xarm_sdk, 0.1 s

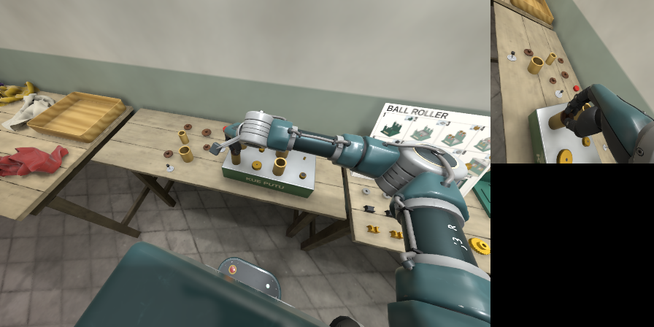R 461 198 163, 8 3 -100, 63 77 8, 8, tips 15 35 124, 24 55 125, 6 60 125, -10 43 56, -22 42 51. Base. Camera 121 25 619, 53 21 -82, 36 -93 0
arm.set_servo_cartesian([460.8, 197.6, 162.5, 175.6, 2.5, 140.5])
arm.set_gripper_position(69)
arm.move_thumb(14.7, 34.8, 124.2)
arm.move_index(23.9, 55.4, 125.3)
arm.move_middle(6.3, 59.7, 125.4)
arm.move_ring(-9.9, 42.7, 55.8)
arm.move_little(-21.8, 41.6, 50.7)
base.move(0.0, 0.0, 0.0)

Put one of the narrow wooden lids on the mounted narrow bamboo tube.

arm.set_servo_cartesian([461.1, 197.5, 161.2, 175.7, 2.5, 140.5])
arm.set_gripper_position(125)
arm.move_thumb(14.7, 30.2, 124.2)
arm.move_index(23.9, 60.9, 125.2)
arm.move_middle(6.3, 63.7, 125.3)
arm.move_ring(-10.0, 43.0, 55.7)
arm.move_little(-21.4, 41.7, 50.7)
